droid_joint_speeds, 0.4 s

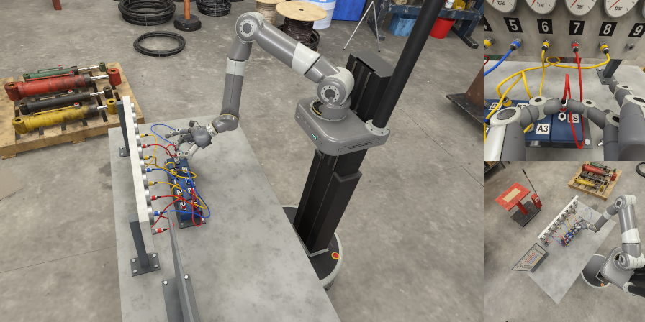R joints 50 64 16 118 -15 -61 93, 629 -238 968, 86 -5 -50, -7 -100 -1, 8, tips 0 -18 158, 30 90 178, 0 13 161, -30 90 178. Torso joints 969. Base. Camera 836 868 1989, -32 -65 -69, -93 37 8

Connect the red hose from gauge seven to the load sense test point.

[0.03, 0.08, 0.00, -0.02, -0.01, -0.14, -0.03, 1.00, 0.000, 0.000, 0.000, 0.000, 0.006, -0.002, 0.000, 0.000, 0.000, 0.000, 0.012, -0.004, 0.000, 0.000, 0.000, 0.000]
